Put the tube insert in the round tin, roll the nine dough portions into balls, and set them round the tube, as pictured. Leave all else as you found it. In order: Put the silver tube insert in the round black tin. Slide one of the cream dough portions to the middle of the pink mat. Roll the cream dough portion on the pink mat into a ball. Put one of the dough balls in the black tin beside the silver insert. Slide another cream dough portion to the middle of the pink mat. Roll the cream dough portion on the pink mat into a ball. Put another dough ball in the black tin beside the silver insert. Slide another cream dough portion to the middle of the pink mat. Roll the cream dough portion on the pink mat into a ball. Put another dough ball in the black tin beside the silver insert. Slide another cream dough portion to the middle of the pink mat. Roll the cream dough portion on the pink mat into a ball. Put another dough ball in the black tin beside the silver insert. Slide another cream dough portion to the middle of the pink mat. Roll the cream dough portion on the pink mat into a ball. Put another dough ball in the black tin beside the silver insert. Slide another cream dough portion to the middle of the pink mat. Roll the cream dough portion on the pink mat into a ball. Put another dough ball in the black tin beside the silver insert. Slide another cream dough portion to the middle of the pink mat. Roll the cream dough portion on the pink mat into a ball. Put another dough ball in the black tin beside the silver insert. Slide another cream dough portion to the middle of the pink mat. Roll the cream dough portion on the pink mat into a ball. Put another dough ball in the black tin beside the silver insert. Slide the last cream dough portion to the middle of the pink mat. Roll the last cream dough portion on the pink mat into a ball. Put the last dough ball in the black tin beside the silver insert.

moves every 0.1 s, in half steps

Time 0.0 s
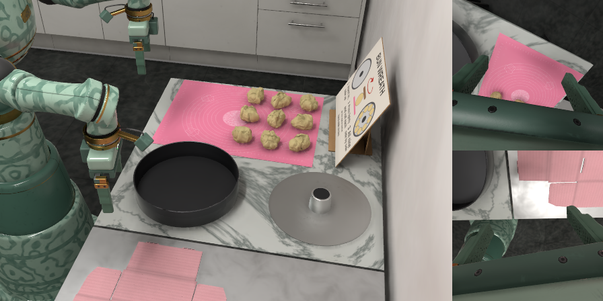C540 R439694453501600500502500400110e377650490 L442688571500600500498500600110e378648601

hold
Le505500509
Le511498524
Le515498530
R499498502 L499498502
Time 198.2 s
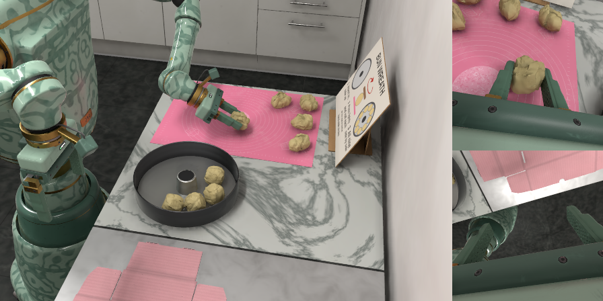C540 R426667421501600500475500403110e354605412 L507731562585550486484500401039e467665629

L451514559
L460520548
L471522531
L482520516
L491514507
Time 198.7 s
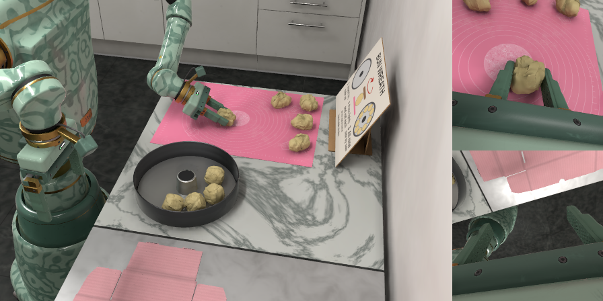C540 R426666421501600500475500403110e354605412 L499736572585550486484500401039e461667638

hold
hold
hold
L500500500500500500531
hold
hold
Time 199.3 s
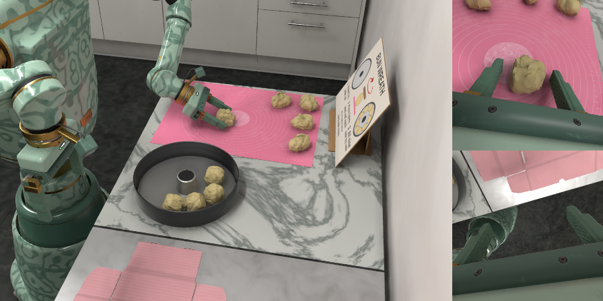C540 R426667421501600500475500403110e354605412 L499736572585550486484500401070e461668638

hold
L496490500499500493500
L490474502496500483500
L488464503495500476500e489512504
L488462502497500472500e490514502
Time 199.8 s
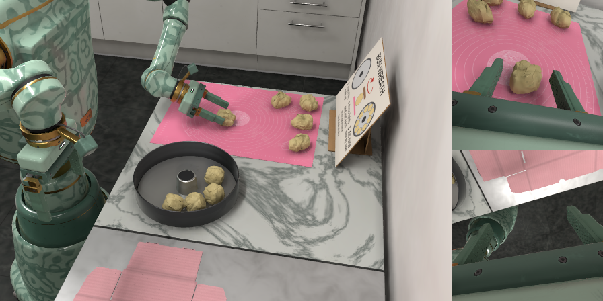C540 R426666421501600500475500403110e354605412 L497731572591538485484500401070e459669639

L487462501497500472500e488520502
L487460501495500472500e486520503
L488470502497500477500
L493484501498500488500
hold
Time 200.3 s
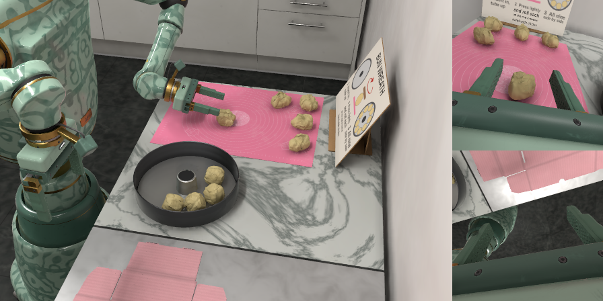C540 R426666421501600500475500403110e354605412 L494724572596521484484500401070e456673640

hold
hold
L500500500500500500460
hold
hold
hold
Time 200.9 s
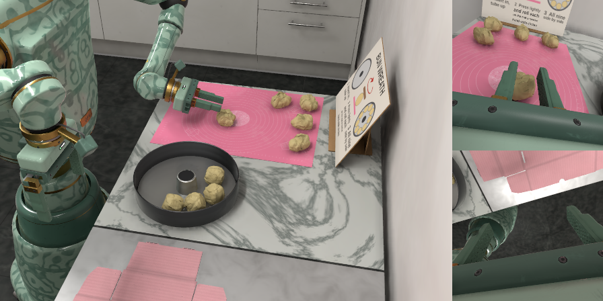C540 R426667421501600500475500403110e354605412 L494724572596521484484500401030e456673640

L505506498
L518518494
L520526493
L511530496
L502522505
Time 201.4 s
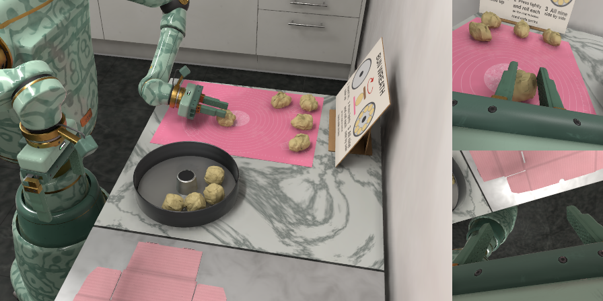C540 R426667421501600500475500403110e354605412 L498729571597521484484500401030e457675637

L503508519
L519500532500500500500
L544498540e509466519
L568502534e517464505
L590508514e523472486
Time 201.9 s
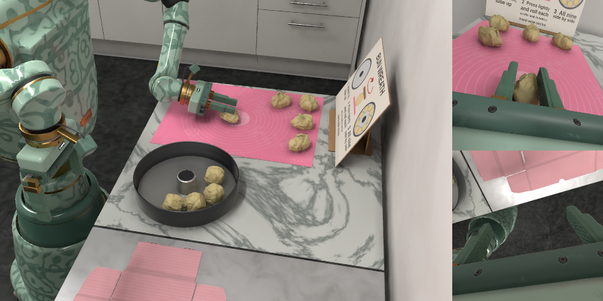C540 R426667421501600500475500403110e354605412 L504730578597520484484500401030e459669640

L592512483e532488461
L580512450e534504441
L547508426e528516434
L498502414e515524439
L451496422e501532457
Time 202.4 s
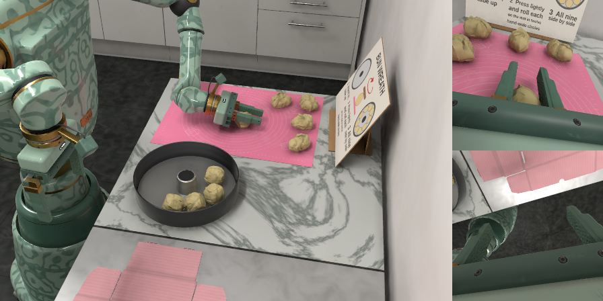C540 R426667421501600500475500403110e354605412 L522732565597521484484500401030e466671626

L416490447e487534484
L402490484e477532512
L402490521e469526537
L423492554e467510556
L450498581e471488568
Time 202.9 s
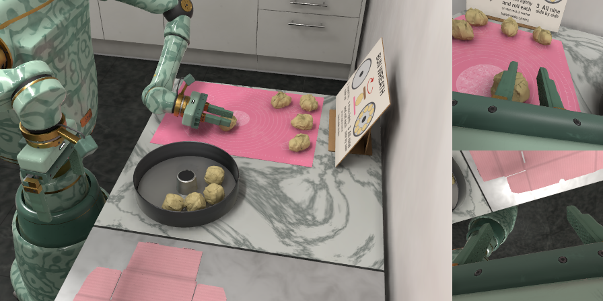C540 R426667421501600500475500403110e354605412 L500729564597521484484500401030e460677631

L495502589e481466564
L539502582e494454550
L575504558e508456523
L593508522e520470493
L593512485e530488465
